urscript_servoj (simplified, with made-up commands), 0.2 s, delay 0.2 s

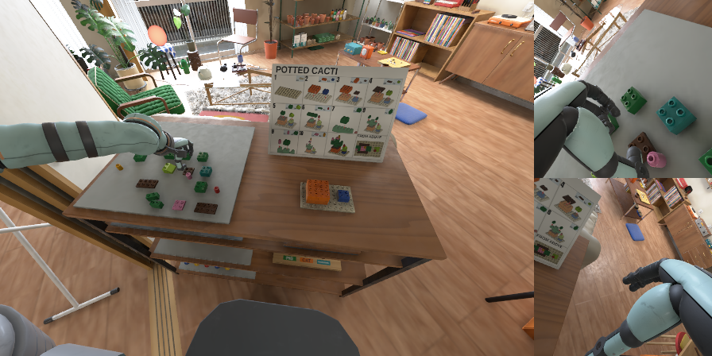R joints 113 97 -68 107 -132 123 -164, 448 -367 378, -8 3 -100, 90 -42 -8, 81, tips 13 -10 103, 18 89 104, 3 90 105. L joints 82 84 -87 109 75 -55 77, 536 325 65, -3 0 -100, -100 -3 3, 27, tips 13 -12 91, 13 -67 91, 5 -37 63. Torso joints 230. Base. Head 7 43. Camera 147 10 499, 62 9 -78, 12 -99 -2
right: servoj([1.9804, 1.6889, -1.1860, 1.8616, -2.2979, 2.1446, -2.8606])
right: rq_move(0)
right: set_thumb([0.013, -0.010, 0.103])
right: set_index([0.018, 0.089, 0.104])
right: set_middle([0.003, 0.090, 0.105])
left: servoj([1.4239, 1.4617, -1.5168, 1.9071, 1.3004, -0.9631, 1.3365])
left: rq_move(168)
left: set_thumb([0.013, -0.012, 0.091])
left: set_index([0.013, -0.067, 0.091])
left: set_middle([0.005, -0.037, 0.063])
set_torso([0.230])
set_base([0.000, 0.000, 0.0000])
set_head([0.1218, 0.7478])

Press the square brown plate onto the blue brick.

left: servoj([1.3651, 1.4696, -1.5229, 1.8448, 1.2706, -0.8731, 1.2621])
left: rq_move(169)
set_base([0.000, 0.000, 0.0005])
set_head([0.1229, 0.7476])
